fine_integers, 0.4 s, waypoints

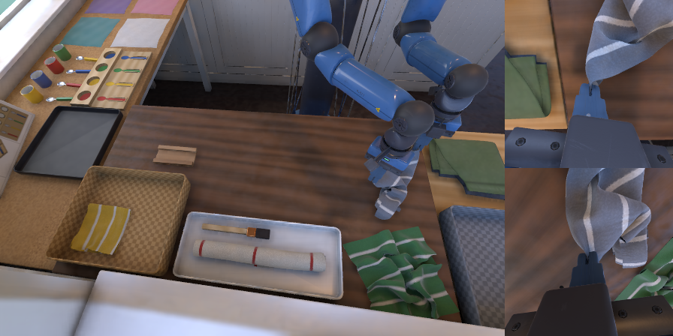R 536 111 890, 11 0 -99, 56 83 6, 3. L 414 248 890, 11 1 -99, -23 -97 -4, 2. Base. Camera 895 -154 1540, -47 -12 -87, -13 99 -6
53556,11102,89038,8930,28988,478,250,41355,24824,88975,-30921,3684,-1690,194,0,0,0

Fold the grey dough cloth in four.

53104,10066,90787,9793,28212,805,0,41079,24812,90732,-30059,7089,-2397,60,7,-41,0
